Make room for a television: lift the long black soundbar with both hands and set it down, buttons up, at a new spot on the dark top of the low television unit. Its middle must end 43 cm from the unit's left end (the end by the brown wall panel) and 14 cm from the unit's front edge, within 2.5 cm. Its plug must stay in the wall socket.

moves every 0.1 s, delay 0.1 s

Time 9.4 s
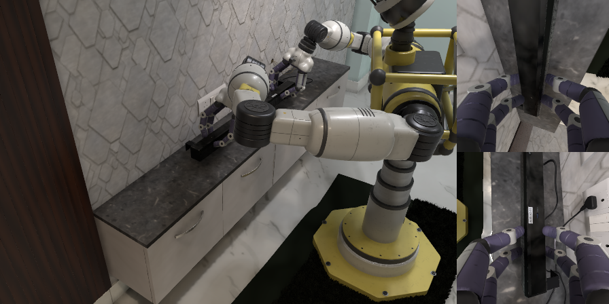C536 R563757741455588488424469557041t530469734i529535732m471538734r471461734e683728824 L484757635455588487576530443050t530540734i529464735m471466731r471533734e521673528

R464495458 L467493455
R465496457501499499500e428523468 L468494454
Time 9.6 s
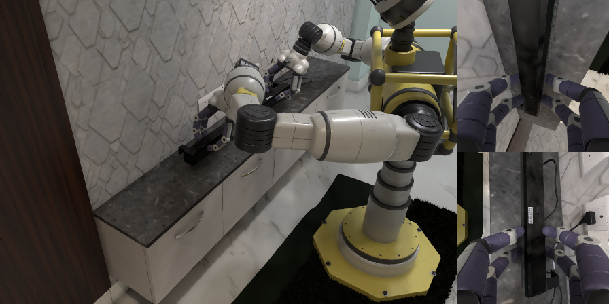C536 R556756733455589488424469557041t530469733i529535732m471538735r471462734e667735819 L477757627455589487576530443050t530540734i529464735m471466731r471533734e521673520

R465497456 L469494454504499499500m500539486
R466498455 L469495453
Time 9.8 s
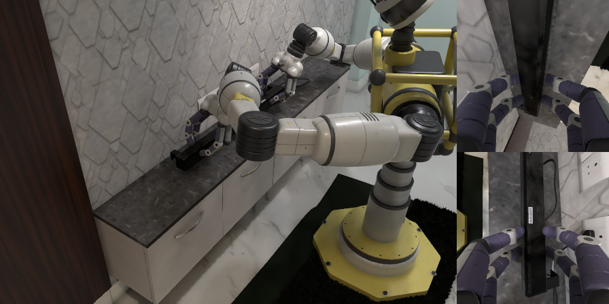C536 R548755724456589487423470556041t530469733i529536732m471538735r471462734e652740812 L470756617456589487577530443050t530540734i529464735m471466731r471533733e522673511

R466497453502500500500e441496472 L469494451503499499500
R466498454e445489474 L469495452
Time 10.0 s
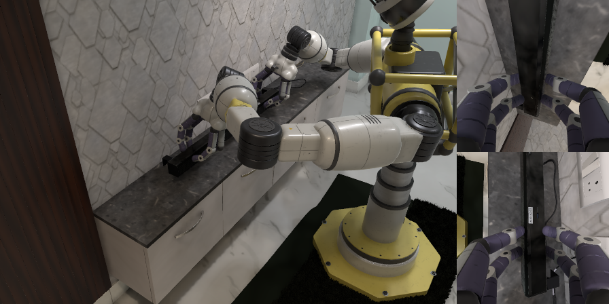C536 R540755714456589487423470556041t530469733i529536732m471538735r471462734e639743805 L463756607456589487577530444050t530540734i529464735m471466731r471532733e524674503

R467498456502499500500e450492470 L470496453
R467498455e452497465 L470496452503499499500
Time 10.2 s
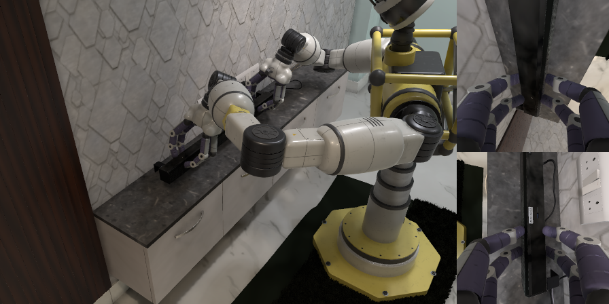C536 R533755704456589487423469556041t530469733i529536732m471538735r471462734e627741799 L456756596456589486578530444050t530540734i529464735m471466731r471532733e526674495

R468499454e455486470 L471496452
R468501453e457481471 L469497452
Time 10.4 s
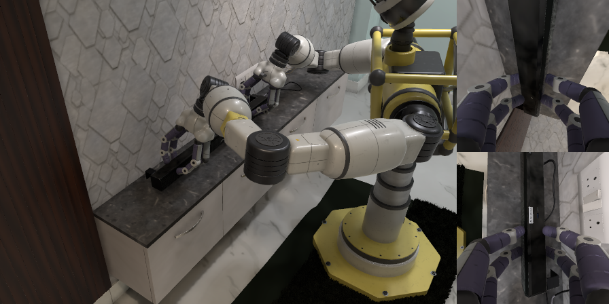C536 R526755695456589487422469555041t530470733i529536732m471538735r471462734e617740792 L449756586456589486578530445050t530540734i529464735m471466731r471533733e528675488

R471501455e461488468 L471499455
R472504457 L473501457i500553473
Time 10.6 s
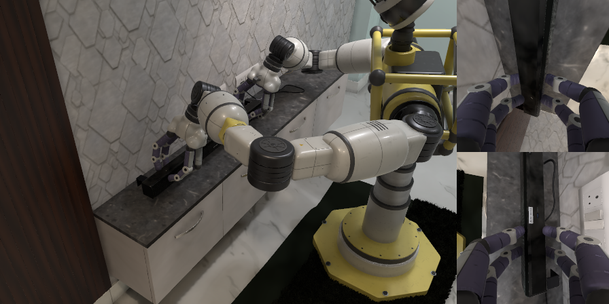C536 R518756684456589487422469555041t530470733i529536732m471538735r471462734e608736786 L443756576457589486578530445050t530540734i529464735m471466731r471532733e531675482

R476508462 L477505461
R480510467501500500500 L480507468
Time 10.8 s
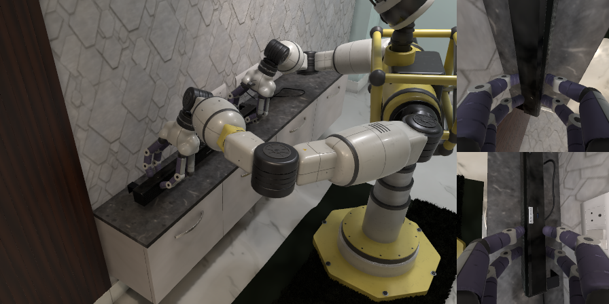C536 R512757675456589487422469555041t530470733i529536732m471538735r471462734e600735778 L436757566457589486578529445050t530540734i529464735m471466731r471533733e533677477

R487514478 L487511478
R493518488 L494516488m500538487
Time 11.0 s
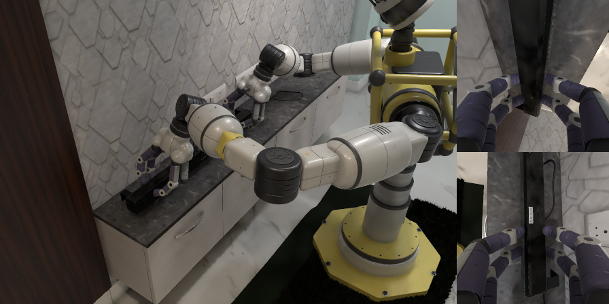C536 R508759667456589487422469555041t530470733i529536732m471538735r471462734e596736772 L432759559457589486578530445050t530540734i529464735m471466731r471532733e535678473

R498517496 L499514495
R501513500e504509498 L500509500
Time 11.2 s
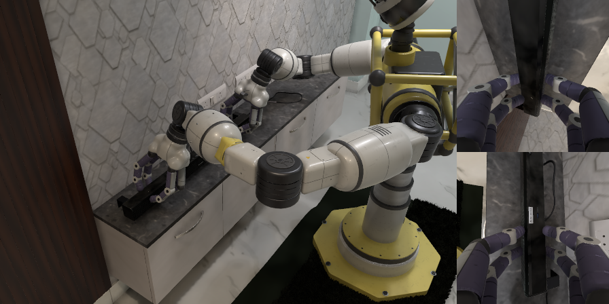C536 R506763664456589487422469555041t530470733i529536732m471538735r471462734e595737769 L430764555456589486578530445050t530540734i529464735m471466731r471532733e535680472

R501508501i500460486m500446474r500550477e503507498 L501504501
R501505501e500503499 L501502501
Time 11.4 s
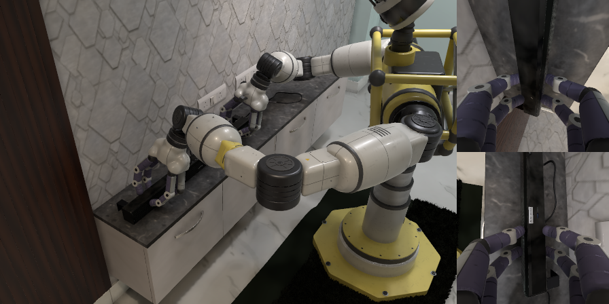C536 R505766664455588486422469555041t530470733i529536732m471538735r471462734e596739769 L429767555456589486578530445050t530540734i529464735m471466732r471532734e535682471

R501505501e499500499 L502503501504500498500
Rm500447475e498500498
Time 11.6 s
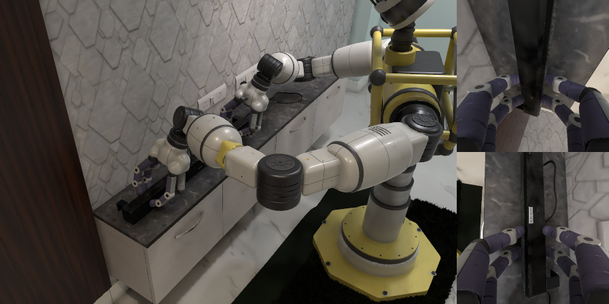C536 R505767664454588486422468555041t530470733i529536732m471538735r471462734e597740769 L429767555455588486578531445050t530540734i529464735m471466732r471532733e535682471

hold
hold
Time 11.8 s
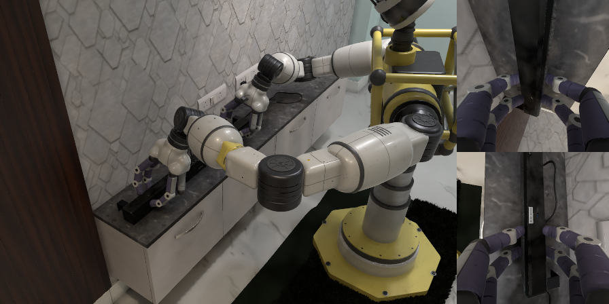C536 R506767664454588486423468555041t530470733i529536732m471538735r471462734e597740769 L430767555455588487578532445050t529540734i529464735m471466732r471532733e536682471

R500504501 L500503501
R500506501t500524490i500469491m500458483r500539485 L500505501501500498500t500473491i500542482m500529492r500464485
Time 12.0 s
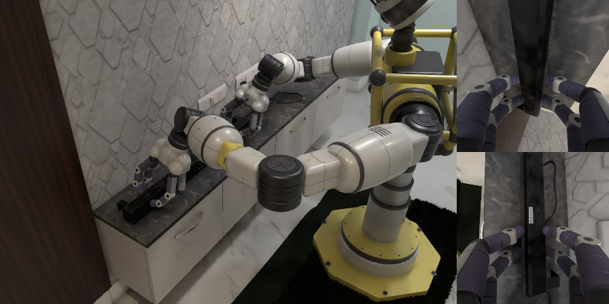C536 R506767664454588487423468554041t530470733i529536732m471538735r471462733e597740769 L430767555455588487578532446050t529540734i529464735m471466732r471532733e536682471

R499505501t500508497i500489498m500485496r500514496 Lt500491497i500515495m500510498r500487496
R499504501t500499500i500501500m500501500r500499500 L500503501t500501500i500499500m500499500r500501500
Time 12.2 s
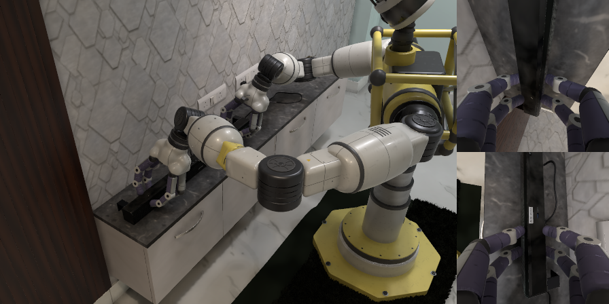C536 R506767664454588487423468554041t530470733i529536732m471539735r471462734e597740769 L430767555454588486577532445050t529540734i529463735m471466732r471532734e536682471

R499503501t500497500i500503500m500503500r500497500 L500502500t500503500i500497500m500497500r500503500
R500502501t500496500i500506501m500505500r500496500 Lt500505500i500495500m500495501r500504500
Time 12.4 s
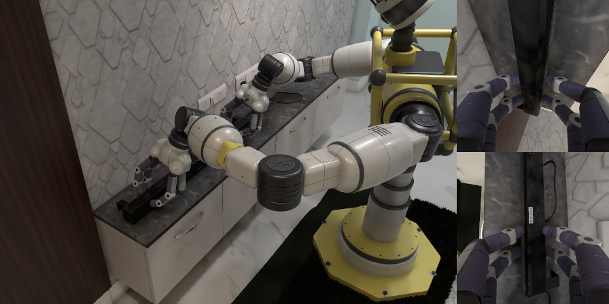C536 R506767664454588487423468554042t530468733i529536732m471539735r471461734e597740769 L430767555454588486578532446053t529541734i529462735m471466732r471534734e536682471

R499501501t500479500i500521502m500516499r500483500 L500501501t500517500i500480499m500479502r500522500
R499499501t500477501i500527503m500515499r500482500 L500499500t500515500m500475503r500522500
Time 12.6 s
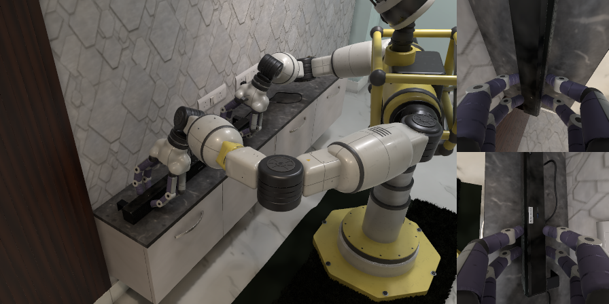C536 R506767664455588487422468554046t530466733i529537731m471542735r471459734e596740769 L430767555455588487578532446058t529543734i529460735m471464731r471536734e536682471

R500493500t500484501i500523502m500510500r500489501 L500492500t500507500i500488499r500515500
R501482500500500500500i500504501m500503500r500498501 L501483499500500501500i500498499m500495501
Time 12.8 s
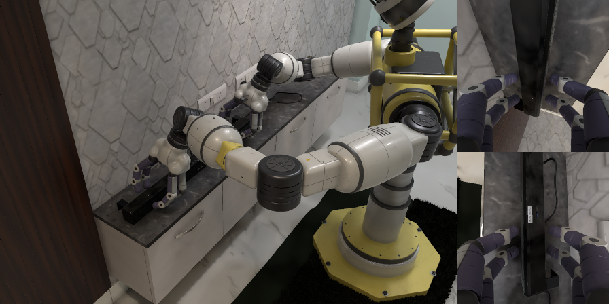C536 R505767664455589488422469554079t530450734i529554734m471553735r471447734e596740769 L430767556456589487578531446084t529556734i529446735m471448733r471551734e536682471

R502469499501500501500i500494500 L502469498501500501500t500498501m500502501e505485493
R504458498501500502500r500501500 L504460497501500501500i500501500m500504500
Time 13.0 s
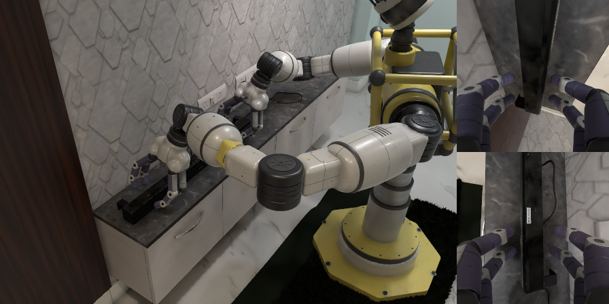C536 R506763664455589487422468554093t530445734i529563735m471556735r471443735e595738769 L430763555455588487578532446087t529556734i529443734m471441734r471555734e536681470

R509453494502500502500 L508452494502500502500
R514452491502500501500 L514452491502500502500m500501500
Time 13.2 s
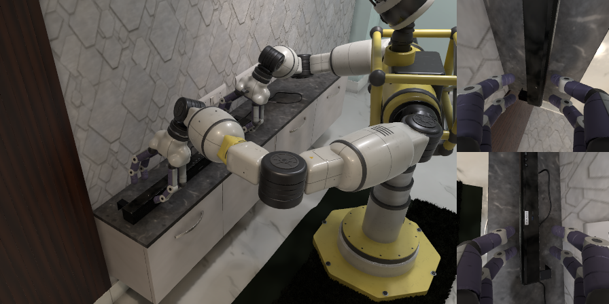C536 R506755663454588488423467554087t530444734i529557734m471556735r471444735e592733768 L430755555454588488577533446085t529555735i529444734m471444735r471555734e537677468

R522457483502500501500e482458496 L522458483501500502500
R528465479502500502500e484442503 L528466479501500501500
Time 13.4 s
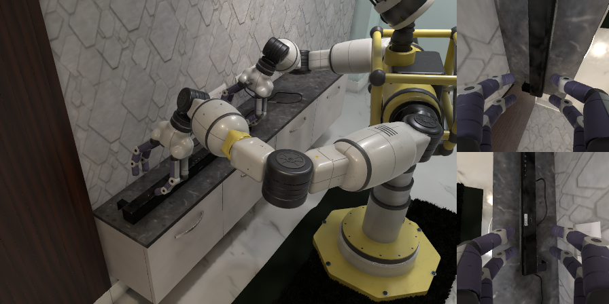C536 R509744662452587489423465554086t530444734i529556734m471556735r471445735e589727767 L433744553452587490577536446085t529555735i529444734m471444734r471555734e540674464

R532476477502500502500e488440505 L532477477501500501500
R531485478e491447502 L531486478501499501500
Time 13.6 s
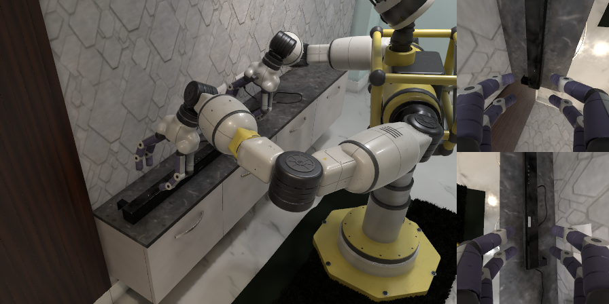C536 R515736657450586490424462554086t530445734i529556734m471556735r471445735e586715768 L439736549451586491576538447085t529555735i529444734m471444735r471555734e545671458

R525493483501499499500e494459502 L524493483
R516497489e496476499 L516497488
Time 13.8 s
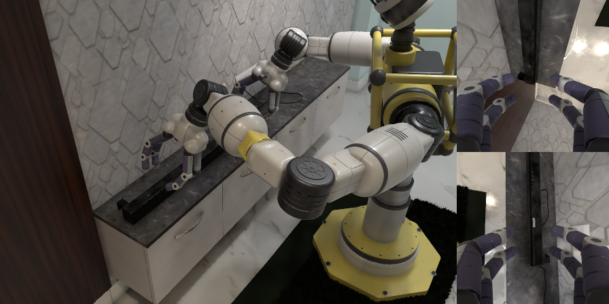C536 R522733653448585492425460553086t530444734i529556734m471556735r471444735e583704768 L446733544449586491575540447085t529555735i529444734m471444735r471555734e550671451

R507500496 L507500495500500498500
R502501498
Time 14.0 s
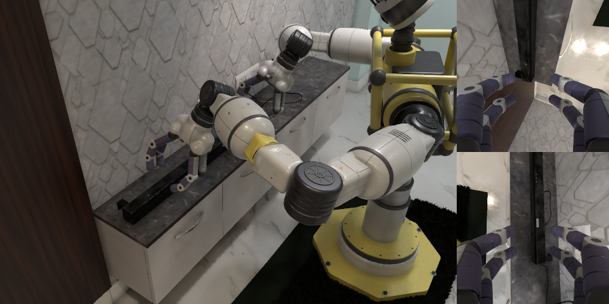C536 R525732650448585492426459553086t530444734i529556734m471556735r471444735e582698768 L450731541449585491575540447085t529555735i529444734m471445735r471555734e553671448

hold
R500500500
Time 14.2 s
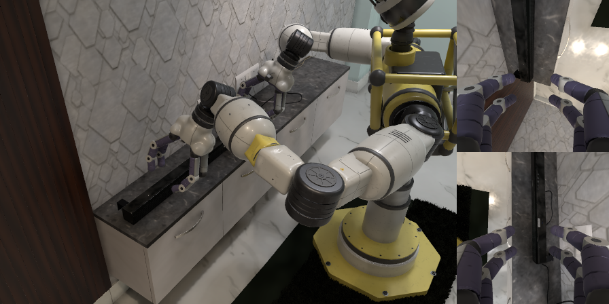C536 R526732650449586492425460553086t530445734i529556734m471556735r471444735e582698767 L450732541449586492575540447085t529555735i529444734m471445735r471555734e553671447

hold
hold
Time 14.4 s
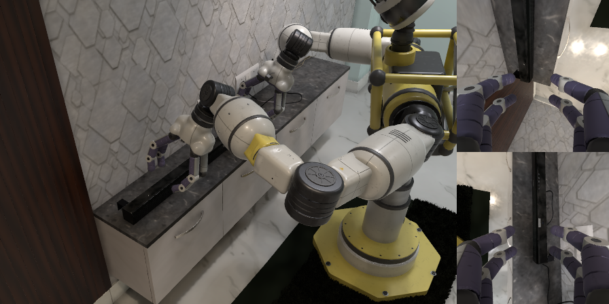C536 R526732650449586492424461552086t530444734i529556734m471556735r471444735e582698767 L450732541450586492576539447085t529555735i529444734m471445735r471555734e553671448

hold
hold
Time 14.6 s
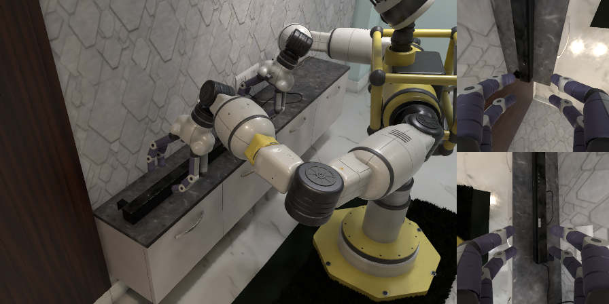C536 R526732650450586491424461552086t530445734i529556734m471556735r471444735e582698767 L450732541450586492576539447085t529555735i529444734m471445735r471555734e553671448

hold
hold
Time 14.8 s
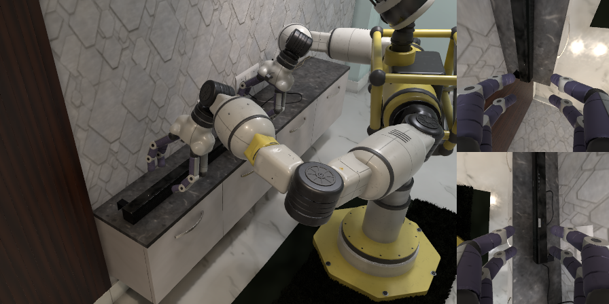C536 R526732650450586491424461552086t530444734i529556734m471556735r471444735e582698767 L450732541450586492576539447085t529555735i529444734m471445735r471555734e553671448

hold
hold
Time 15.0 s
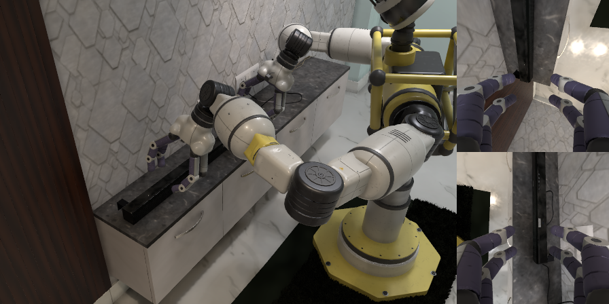C536 R526732650450586491424461552086t530444734i529556734m471556735r471444735e582698767 L450732541450586492576539447085t529555735i529444734m471445735r471555734e553671448

hold
hold
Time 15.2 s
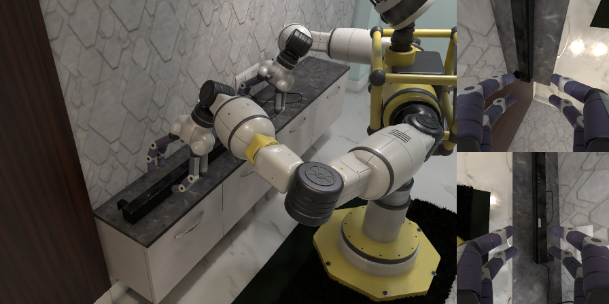C536 R526732650450586491424461552086t530444734i529556734m471556735r471444735e582698767 L450732541450586492576539447085t529555735i529444734m471445735r471555734e553671448

done
